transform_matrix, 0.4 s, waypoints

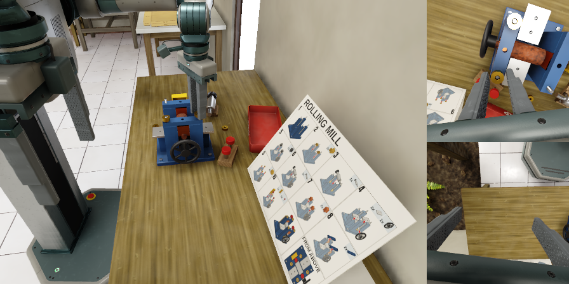R 368 -477 1139, 0 0 -100, 0 100 0, 128. L 536 -88 985, 0 0 -100, -56 83 0, 31. Base. Camera 593 -789 1424, -1 79 -62, 100 2 0
right matrix: -1.000 -0.002 -0.001 0.368 -0.002 1.000 0.002 -0.477 0.001 0.002 -1.000 1.139; gripper: 0.128
left matrix: -0.828 -0.560 0.001 0.536 -0.560 0.828 -0.003 -0.088 0.001 -0.003 -1.000 0.985; gripper: 0.031
base: 0.000 0.000 0.000

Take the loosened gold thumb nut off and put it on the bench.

right matrix: -1.000 -0.001 -0.002 0.368 -0.001 1.000 0.003 -0.477 0.002 0.003 -1.000 1.139
left matrix: -0.938 0.345 -0.003 0.536 0.345 0.938 0.002 -0.089 0.003 0.001 -1.000 0.983
